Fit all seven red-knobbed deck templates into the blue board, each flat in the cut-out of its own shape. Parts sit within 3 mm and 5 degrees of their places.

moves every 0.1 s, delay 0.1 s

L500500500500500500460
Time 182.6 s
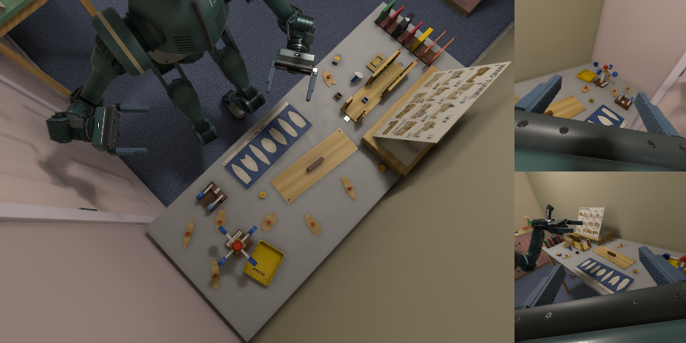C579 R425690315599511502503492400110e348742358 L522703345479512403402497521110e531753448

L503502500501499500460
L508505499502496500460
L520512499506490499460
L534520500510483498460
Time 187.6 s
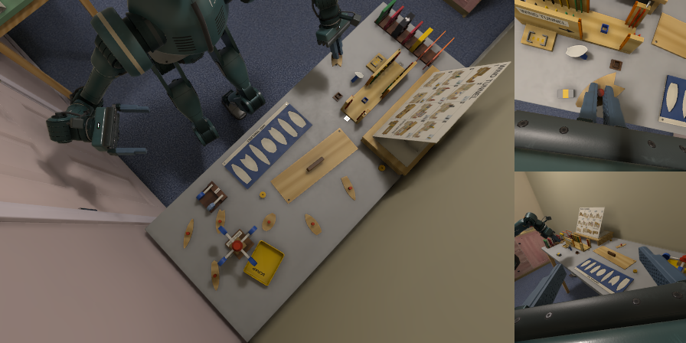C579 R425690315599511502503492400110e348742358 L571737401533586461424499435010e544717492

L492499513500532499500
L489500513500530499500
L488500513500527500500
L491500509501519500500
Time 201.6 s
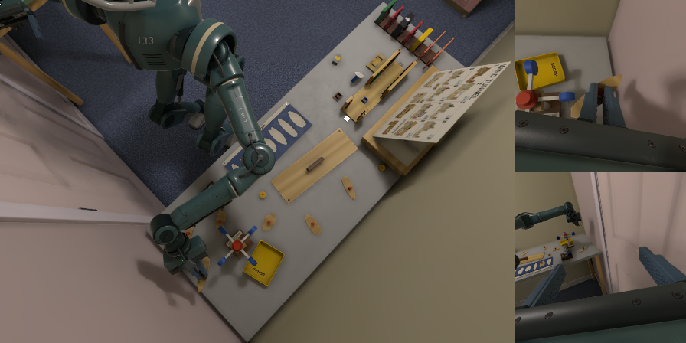C579 R325690379540511409409492459110e336742466 L457726216530571436409500458009e501695296

L485502534501534500500
L485501534501534500500
L485501534501534501500
L485501534501535501500
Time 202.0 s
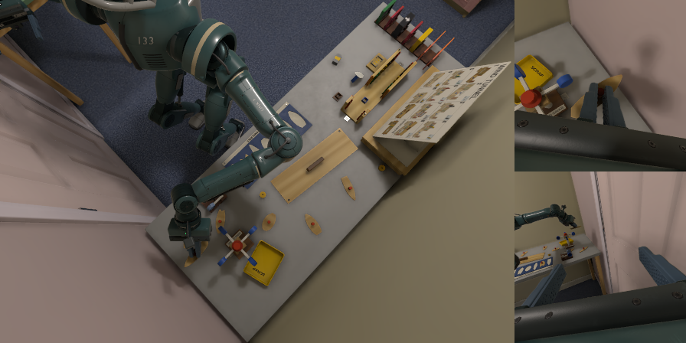C579 R325690379540511409409492459110e336742466 L450725232491571430401501513009e522692309

L485502534501535500500
L485501534500534500500
L485501535500534501500
L485500535501534501500
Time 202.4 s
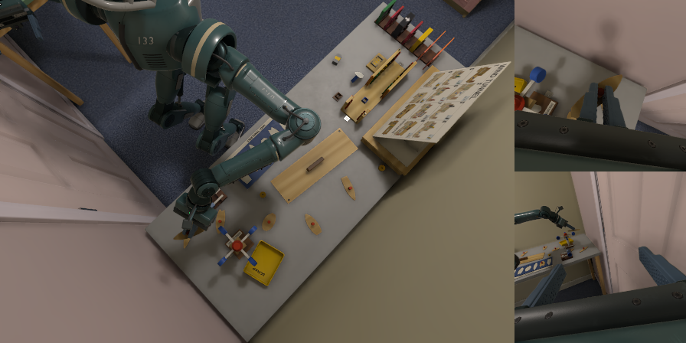C579 R325690379540511409409492459110e336742466 L444726248458571444421501561009e532688320

L486500534501534501500
L487501533501533501500
L488501530500530501500
L491502522500521500500
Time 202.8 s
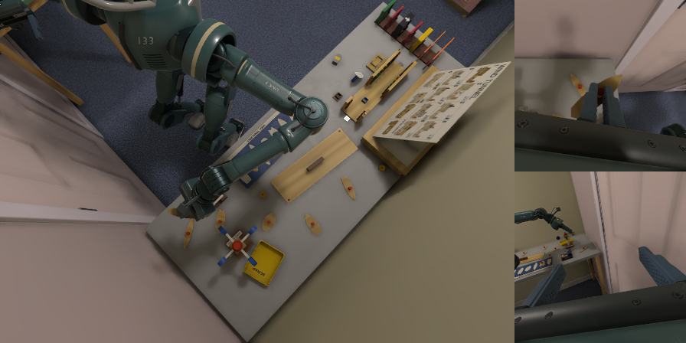C579 R325690379540511409409492459110e336742466 L439726261437571468455500589009e534686323

L495505513500512500500
L498507506500506500500
L499508502
L500505500
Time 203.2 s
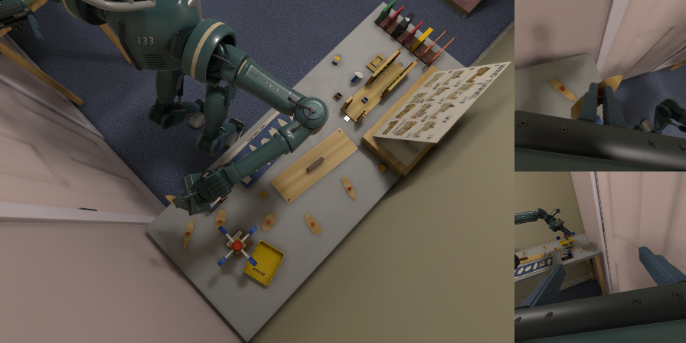C579 R325690379540511409409492459110e336742466 L436727267431570482475501597009e534686323

hold
hold
hold
B500500501
B498502508
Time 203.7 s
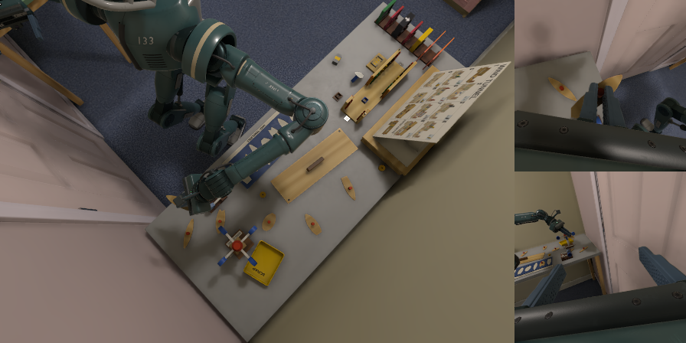C579 R325690379540511409409492459110e335742466 L436729267431571482475501597009e534687323

B496505520
B493508534
B490511548
B487514558
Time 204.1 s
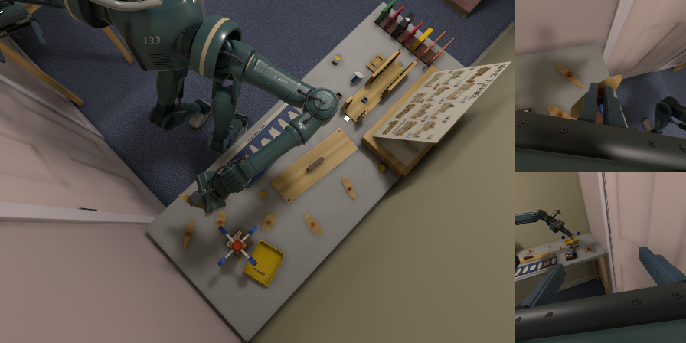C579 R331690372547511413413492452110e335742461 L450729269433571477468501595009e541687329

B485515566
B484516570
B484516571
B485516570
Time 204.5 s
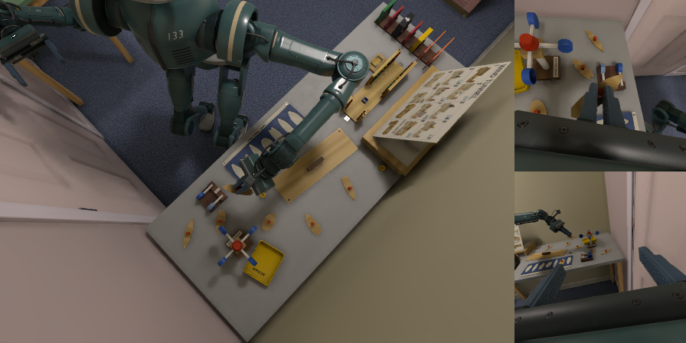C579 R352690354566511426426492433110e335742440 L491729281440570462447501585009e568687364

B486515566
B488513558
B490511548
B492508536
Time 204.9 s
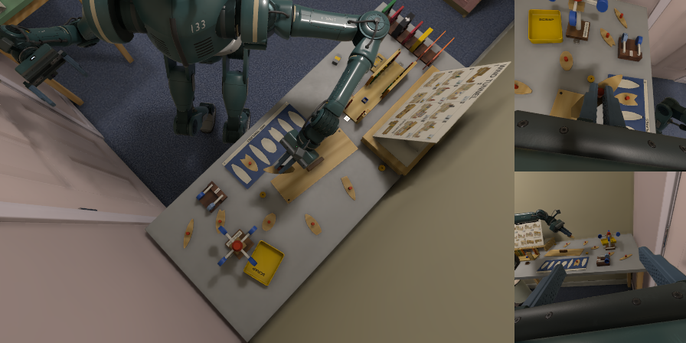C579 R369690344577511438438492422110e338742427 L518729295447570453434501575009e579687386

B495505522
B499502509
B501503509
B503509521
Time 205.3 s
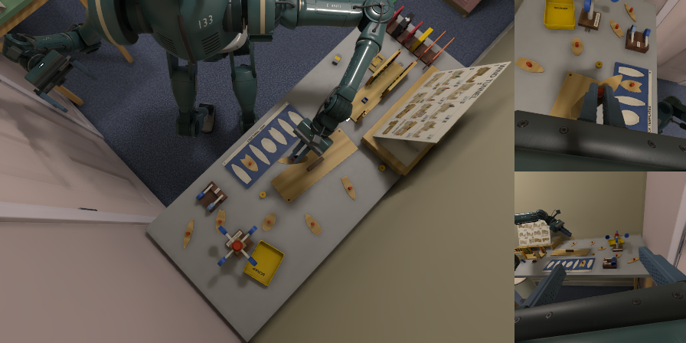C579 R376690340581511443443492418110e340742420 L528729302451571449429501570009e584687399

L501500500 B504516536
B505522549
B505526559
B506528567
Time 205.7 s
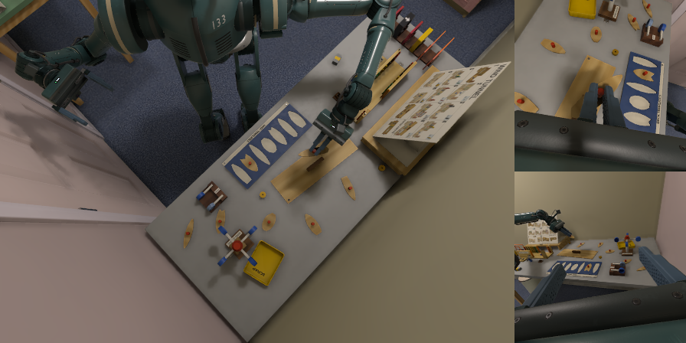C579 R393690331587511453453492412110e346742409 L548729310457571444421501562009e591687411

B506530571
B506531572
B506530569
B506527564
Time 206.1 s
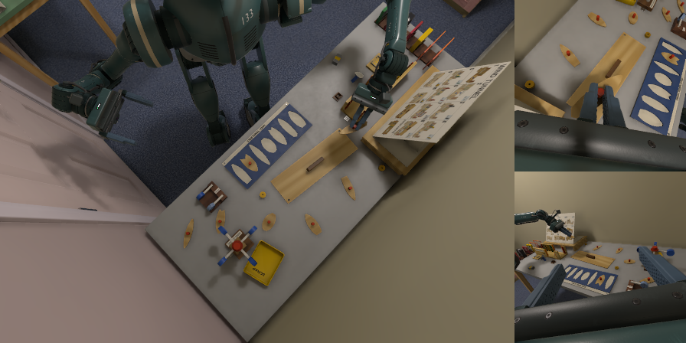C579 R426690318596511473474492404110e363742385 L582729332470571436410501543009e602687439

B505523555
B504518545
B503513532
B502507518
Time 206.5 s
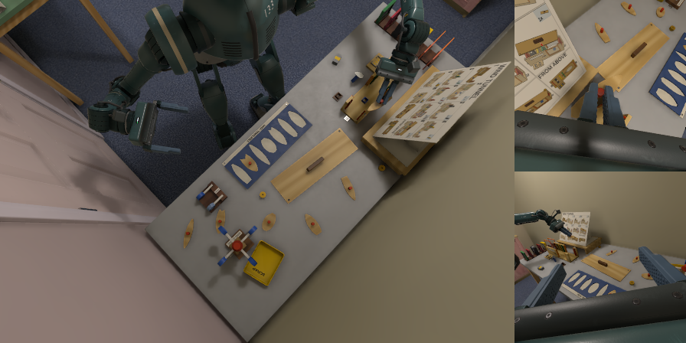C579 R452690314599511488489492401110e380742368 L604729352480570432404501528009e606687463

hold
hold
hold
hold
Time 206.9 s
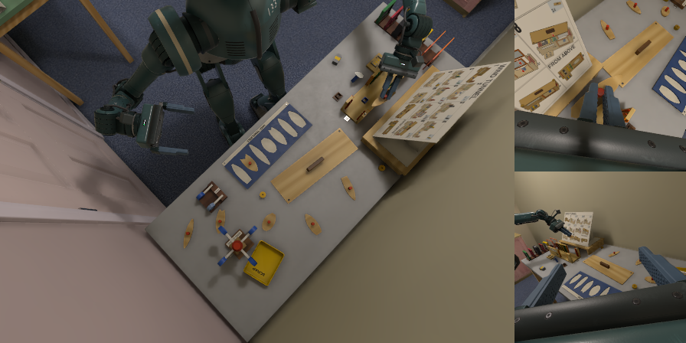C579 R454690314599511490491492401110e384742365 L606729355482571432404501526009e606687467

hold
L500497500
L498494500500501500500
L488493498500506500500
L476494497500512500500
